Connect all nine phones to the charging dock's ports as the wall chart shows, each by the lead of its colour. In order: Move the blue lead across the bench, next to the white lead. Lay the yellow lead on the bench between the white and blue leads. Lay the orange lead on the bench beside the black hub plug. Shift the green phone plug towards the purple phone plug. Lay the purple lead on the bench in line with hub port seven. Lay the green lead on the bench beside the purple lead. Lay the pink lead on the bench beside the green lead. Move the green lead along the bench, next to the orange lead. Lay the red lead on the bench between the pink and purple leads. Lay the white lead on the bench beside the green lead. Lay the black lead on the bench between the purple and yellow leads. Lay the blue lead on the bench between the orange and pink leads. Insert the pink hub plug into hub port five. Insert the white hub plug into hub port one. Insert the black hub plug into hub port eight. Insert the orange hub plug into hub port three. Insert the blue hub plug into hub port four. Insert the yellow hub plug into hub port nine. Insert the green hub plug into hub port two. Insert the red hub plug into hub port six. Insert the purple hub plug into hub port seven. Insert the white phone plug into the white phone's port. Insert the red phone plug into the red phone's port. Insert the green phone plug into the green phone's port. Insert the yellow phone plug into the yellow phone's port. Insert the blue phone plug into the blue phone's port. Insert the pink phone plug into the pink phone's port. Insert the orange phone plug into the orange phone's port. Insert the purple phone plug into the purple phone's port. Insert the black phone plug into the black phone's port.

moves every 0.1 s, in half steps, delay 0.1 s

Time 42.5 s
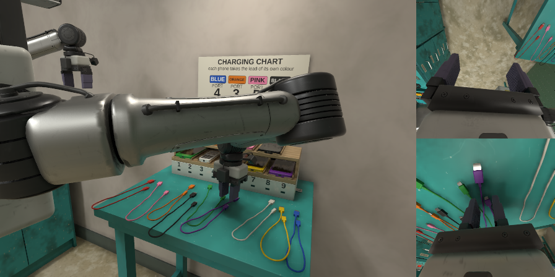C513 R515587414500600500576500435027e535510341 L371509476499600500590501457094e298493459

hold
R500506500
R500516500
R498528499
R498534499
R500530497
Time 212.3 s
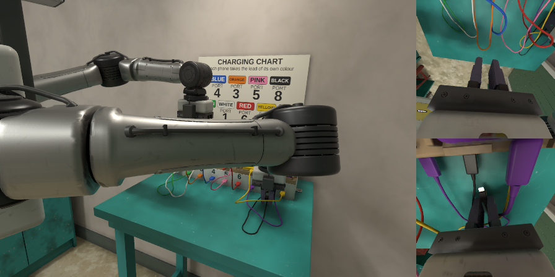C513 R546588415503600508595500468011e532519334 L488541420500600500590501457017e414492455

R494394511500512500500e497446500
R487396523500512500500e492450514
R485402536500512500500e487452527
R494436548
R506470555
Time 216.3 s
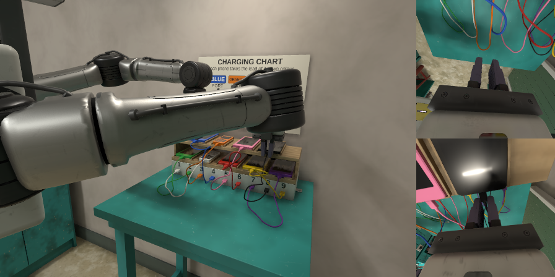C513 R548558434504600508590500457011e524507351 L488541420500600500590501457017e414492455

R502500504
hold
hold
hold
hold
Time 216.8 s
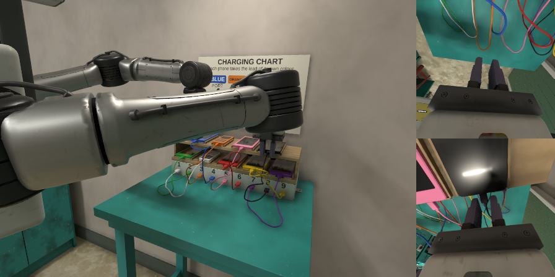C513 R548558435504600508590500457020e524507352 L488541420500600500590501457017e414492455

hold
R498490496e500484497
R494478488497500500500e502480491
R488460473e509474474
R480450457496500502500e514468455
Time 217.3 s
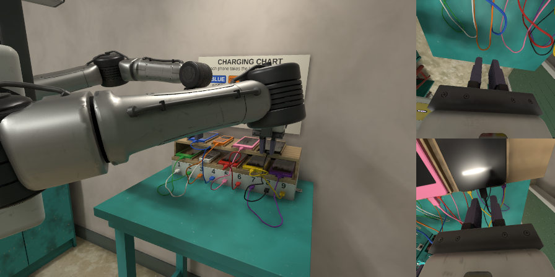C513 R547555433504600507590499457020e524505351 L488541420500600500590501457017e414492455

R471454435495500504500e520464432
R462466418495500504500
R457474409495500504500
R457478409495500504500
R460480417495500504500
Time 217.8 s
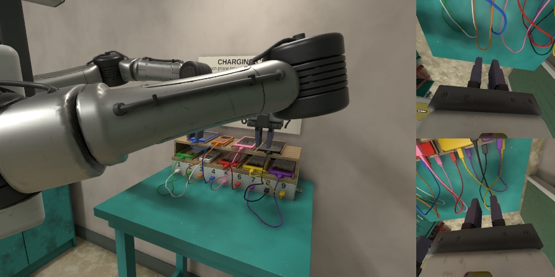C513 R539545413502600503590499457020e529498333 L488541420500600500590500457017e414492455

R465482428495500504500e507486435
R475488448495500504500
R484494468
R493498487
hold
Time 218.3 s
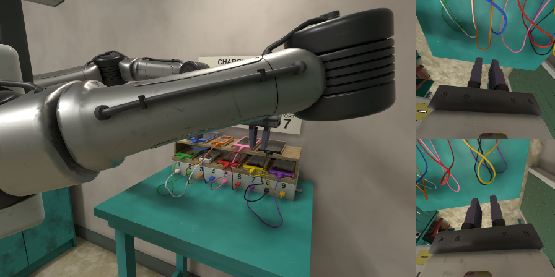C513 R532541399501600500590500457020e531495318 L488541420500600500590500457017e414492455

hold
R500500500
hold
hold
hold
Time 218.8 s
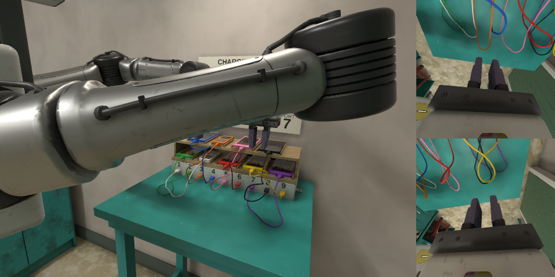C513 R532541399500600500590500457020e532495317 L488541420500600500590501457017e414492455

hold
hold
hold
hold
hold
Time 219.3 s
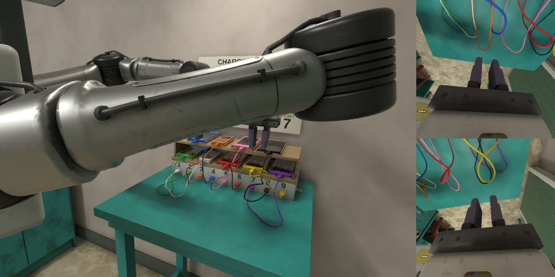C513 R532541399500600500590500457020e532495317 L488541420500600500590501457017e414492455

done
